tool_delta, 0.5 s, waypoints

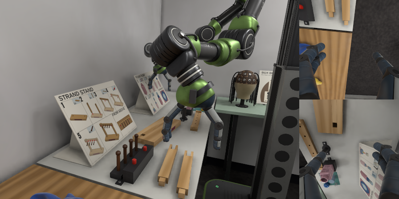R 69 230 1181, 0 100 0, -93 0 36, 106, tips 0 -62 146, 12 61 147, -12 61 147. L 110 217 446, -1 100 -3, 93 0 -36, 106, tips 0 62 146, 12 -61 147, -12 -61 147. Base. Camera 442, 1 25 97, 100 -3 0

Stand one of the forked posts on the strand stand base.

R500501500500500500470t500517500i500485500m500485500 L617441588499488495460t500479500i500521500m500521500 B500500500
